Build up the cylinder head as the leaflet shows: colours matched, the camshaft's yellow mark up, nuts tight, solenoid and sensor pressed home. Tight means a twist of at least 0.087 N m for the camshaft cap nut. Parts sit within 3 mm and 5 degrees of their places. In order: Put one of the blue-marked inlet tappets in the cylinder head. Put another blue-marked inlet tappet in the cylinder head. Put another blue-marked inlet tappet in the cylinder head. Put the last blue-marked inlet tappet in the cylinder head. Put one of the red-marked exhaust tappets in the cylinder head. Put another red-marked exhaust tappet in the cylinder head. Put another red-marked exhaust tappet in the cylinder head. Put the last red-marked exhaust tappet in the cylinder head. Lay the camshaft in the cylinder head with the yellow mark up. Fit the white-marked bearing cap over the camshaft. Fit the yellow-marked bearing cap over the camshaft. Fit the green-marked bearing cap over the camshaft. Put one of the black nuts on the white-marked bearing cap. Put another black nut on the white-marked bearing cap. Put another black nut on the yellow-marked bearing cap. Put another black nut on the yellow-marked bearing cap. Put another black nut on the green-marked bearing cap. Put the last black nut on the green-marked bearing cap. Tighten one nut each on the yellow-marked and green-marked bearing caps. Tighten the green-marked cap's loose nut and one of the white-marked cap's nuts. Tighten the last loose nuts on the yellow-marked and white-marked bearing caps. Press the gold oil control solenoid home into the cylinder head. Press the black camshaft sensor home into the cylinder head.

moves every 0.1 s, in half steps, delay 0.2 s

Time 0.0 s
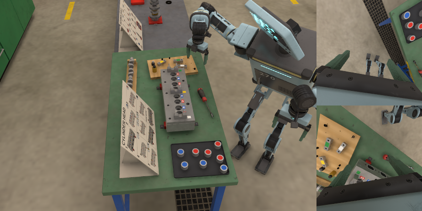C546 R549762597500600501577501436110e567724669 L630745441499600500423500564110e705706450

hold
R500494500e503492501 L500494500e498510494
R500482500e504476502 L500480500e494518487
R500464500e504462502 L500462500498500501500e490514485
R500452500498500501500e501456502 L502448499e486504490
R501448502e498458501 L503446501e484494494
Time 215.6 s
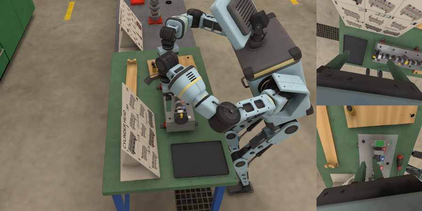C546 R505758583500600500595500532020e547719645 L502724474500600501493499600110e555703428

R485506625501488502500e552498552
R486510623502486499500e549502544
R484520624502486499500
R483532622501486502500
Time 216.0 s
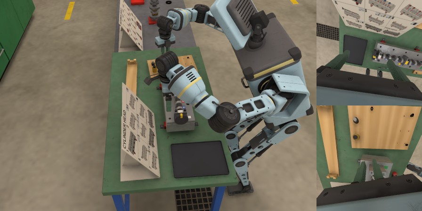C546 R501759610500600500591500541020e559720658 L502724474500600501493499600110e555703428

R485546614501488502500
R489566606500488500500
R490580586502488499500
R492586560503490501500
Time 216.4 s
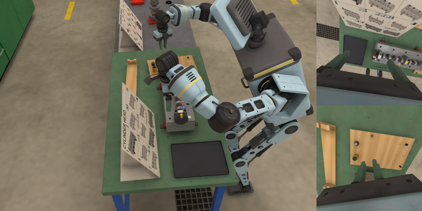C546 R498764633500600500587500549020e568722665 L502724474500600501493499600110e555703428

R496584537501494502500
R498574518
R500556507
R501536502
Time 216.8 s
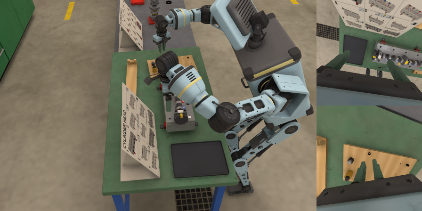C546 R496783650500600500583500556020e571727667 L502724474500600501493499600110e555703428

R500522500
R499512498
hold
hold
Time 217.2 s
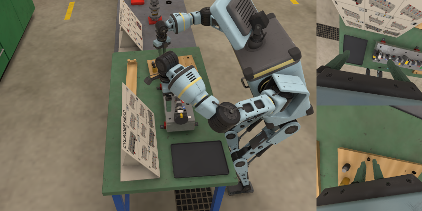C546 R496792651500600500583500556020e571730667 L502724474500600501493499600110e555703428

R500500500
Re500492500
hold
R500500500
hold
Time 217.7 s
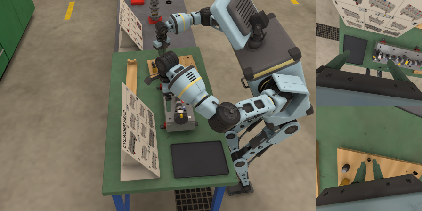C546 R496792651500600500583500556020e571730667 L502724474500600501493499600110e555703428

hold
hold
R500512500
R500524500
R500530500500502500500
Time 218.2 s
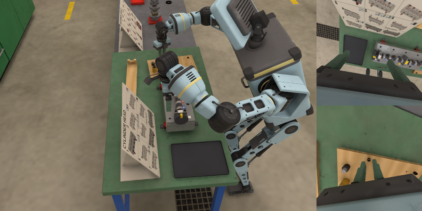C546 R496792651500600500583500556020e571730667 L502724474500600501493499600110e555703428

R500526500500504500500
R500518500
R500512500
R500506500
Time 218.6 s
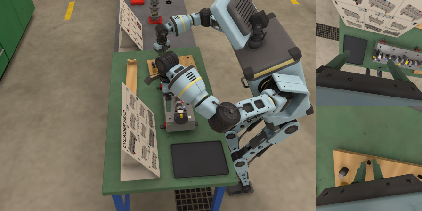C546 R496798651500600500584500554020e570731666 L502724474500600501493499600110e555703428

hold
hold
R500500500500500500480
hold
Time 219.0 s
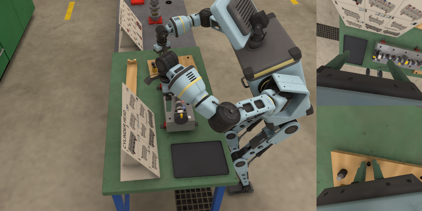C546 R496800651500600500584500554020e570732666 L502724474500600501493499600110e555703428

hold
hold
R500496500
R500480500
R500458500
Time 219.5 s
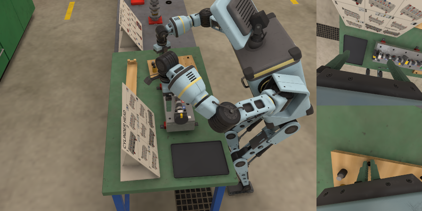C546 R496799651500600500584500554009e570732666 L502724474500600501493499600110e555703428

R499428498500496500500
R500402493500490500500
R503384476500474500500
R509382456502458499500
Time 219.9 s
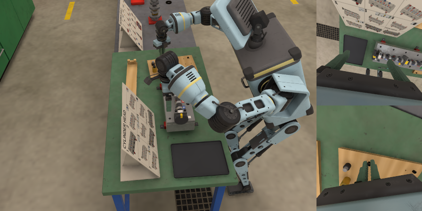C546 R496791650500600500583500555009e571729667 L502724474500600501493499600110e555703428

R515394430501450497500
R520412407499446498500e479470487
R524434392499446498500e473474482
R528452380499446498500e467480476
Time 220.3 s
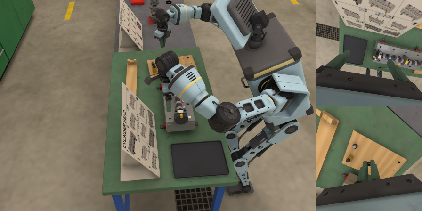C546 R498766641500600501566500575009e570723667 L502724474500600501493499600110e555703428

R530470372499446498500
R530482369499446498500
R531490371499446498500
R532496368499446498500
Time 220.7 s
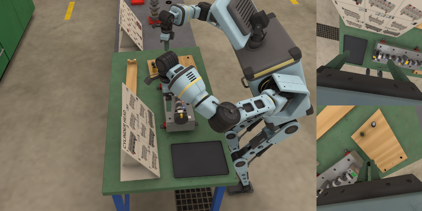C546 R505755613500600501526499597009e563718662 L502724474500600501493499600110e555703428

R530500369497446499500e443496440
R530502369497446499500e444494434
R530500369500446500500e443492422
R530498369500448500500e445494414
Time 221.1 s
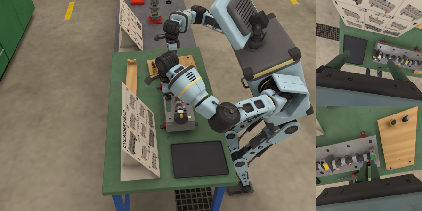C546 R511754589500600501490499600009e552718651 L502724474500600501493499600110e555703428

R530502376500454500500e452494414
R528504390499464498500
R521506409498478501500
R517516428498488501500
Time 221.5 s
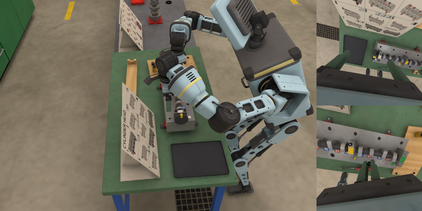C546 R517754562500600501454499589009e540716633 L502724474500600501493499600110e555703428

R512520456
R506520479
R502516492
R501510497
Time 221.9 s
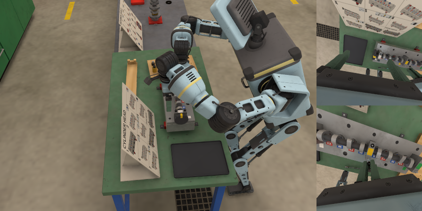C546 R521757546500600501444499583009e535717620 L502724474500600501493499600110e555703428

hold
hold
R498500501
hold
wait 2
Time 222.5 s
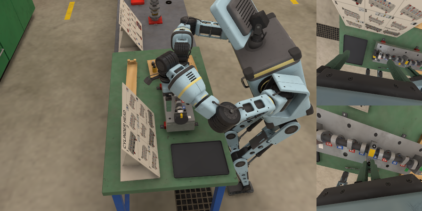C546 R521759545500600500444499583009e535718619 L502724474500600501493499600110e555703428

R498508501
R498514501
R498516501
R500512500
R500512500
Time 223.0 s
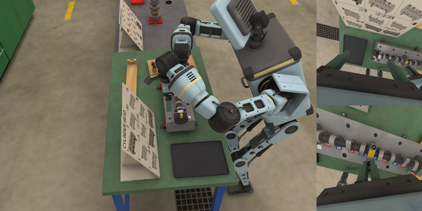C546 R521761545500600500444500583009e535719619 L502724474500600501493499600110e555703428

R500510500
R500510500
R500510500
R500508500
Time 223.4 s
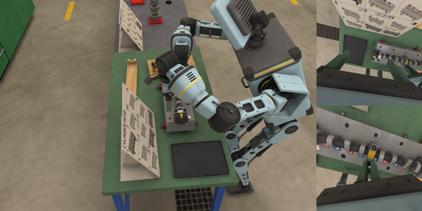C546 R521763545500600500444500583009e535720620 L502724474500600501493499600110e555703428

R498506501500508500500
R498504501500546500500
R499504503500588500500
R499504503500610500500
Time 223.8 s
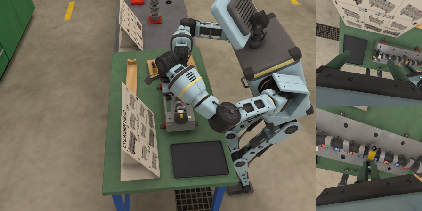C546 R521765545500600500449500586009e535721620 L502724474500600501493499600110e555703428

R499504503500614500500e500494500
R498504501502614499500
R499504503502614499500
R499504503500616500500
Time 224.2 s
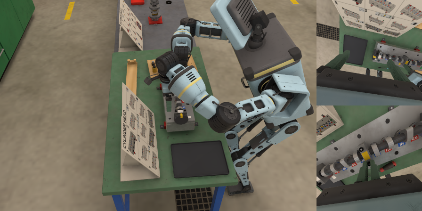C546 R521765545500600500515500599009e535721620 L502724474500600501493499600110e555703428

R499502503500608500500
R499502503500568500500
hold
hold
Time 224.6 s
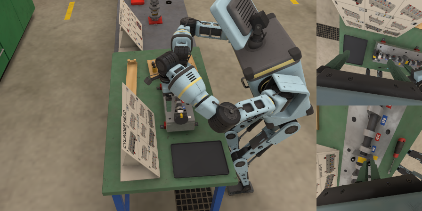C546 R521765545500600500586500551009e535721620 L502724474500600501493499600110e555703428

hold
R499502503502500499511
hold
hold
hold
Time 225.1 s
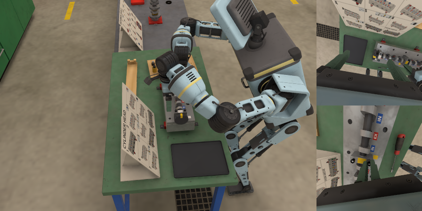C546 R521765545500600500588500547009e535721620 L502724474500600501493499600110e555703428

R501492502
R503476508
R511466531
R525466563e523480564
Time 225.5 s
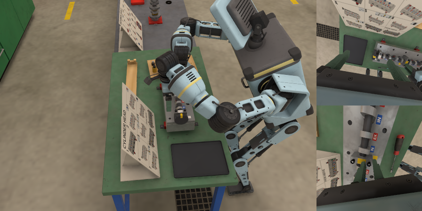C546 R521765546500600501588499547020e535720620 L502724474500600501493499600110e555703428

R535478592500494500500e537486588
R543490611500484500500
R547498620500478500500
R549500624500478500500
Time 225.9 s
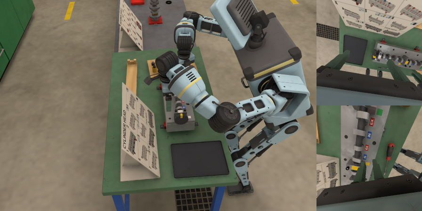C546 R527758561499600501586500550020e540717632 L502724474500600501493499600110e555703428

R550500621501478497500
R548500622501476497500
R548506622502476499500
R547516620502478499500
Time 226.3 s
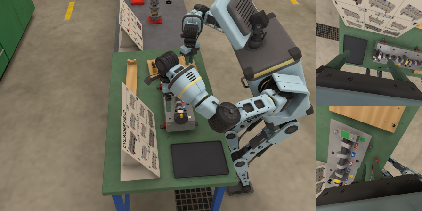C546 R537758587500600500577500564020e557719656 L502724474500600501493499600110e555703428

R544536613500478500500
R538562597500478500500
R528584575503478501500
R520598552503480501500
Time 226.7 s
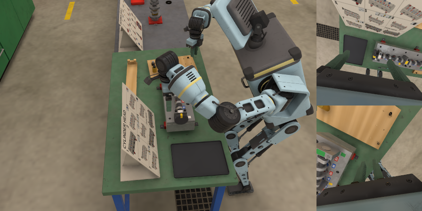C546 R547764612500600500565500576020e584721674 L502724474500600501493499600110e555703428

R513594530500486500500
R507582514500494500500
R503562508
R501542502
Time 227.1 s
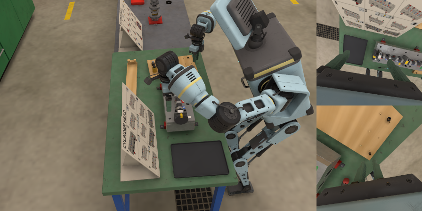C546 R551783621500600500555500583020e600723679 L502724474500600501493499600110e555703428

R500524500
R500514500
hold
R499502498500498500500
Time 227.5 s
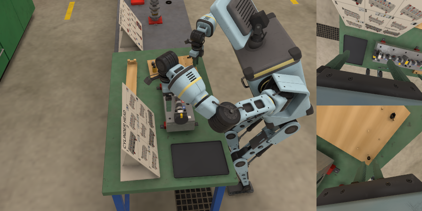C546 R551792622500600501555499583020e601724679 L502724474500600501493499600110e555703428

hold
R500500500500500500500
hold
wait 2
R498512501500502500500
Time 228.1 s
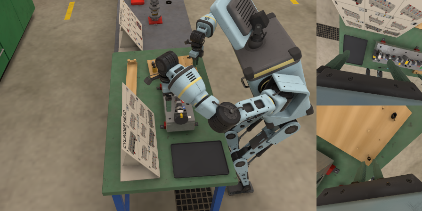C546 R551792622500600501555499584020e600725679 L502724474500600501493499600110e555703428

R498524504500504500500
R498530504500506500500
R498528501
R498520501500504500500
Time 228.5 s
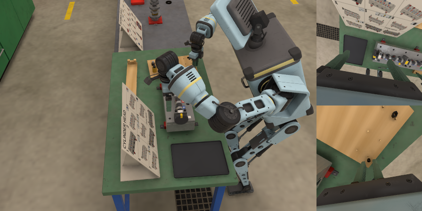C546 R550795622500600501556499583020e600725679 L502724474500600501493499600110e555703428

R500512500
hold
R500502500
hold
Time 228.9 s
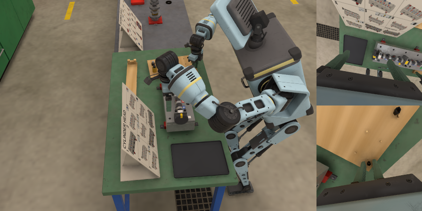C546 R550799622500600501559500581020e599726679 L502724474500600501493499600110e555703428

hold
R500500500500500500480
hold
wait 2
R500490500
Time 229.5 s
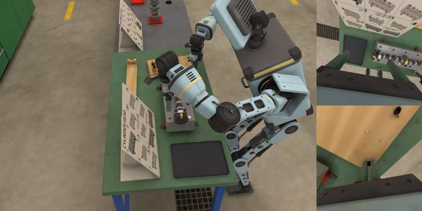C546 R550799622500600501559500581010e599726679 L502724474500600501493499600110e555703428

R498474501
R498446501500498500500
R499418498500494500500
R495396496500484500500
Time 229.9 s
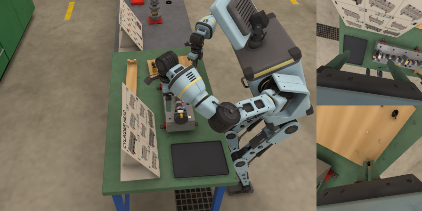C546 R550797622500600501559500581009e599726679 L502724474500600501493499600110e555703428

R486382493500472500500
R474384483501466497500
R459392472501464497500
R443412461500466500500e407482473
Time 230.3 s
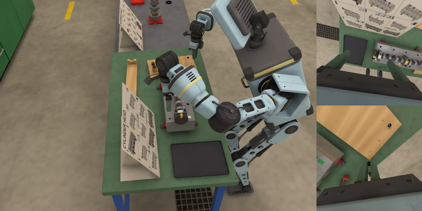C546 R548773621499600501546500589009e600722679 L502724474500600501493499600110e555703428

R426434451500466500500
R409452440500464500500
R398476431500462500500
R399496433501464502500
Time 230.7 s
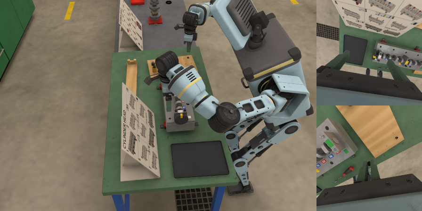C546 R535756613500600500522500598009e583720674 L502724474500600501493499600110e555704428

R404502436501468502500
R417506445501476502500
R434514455501486502500
R453520469
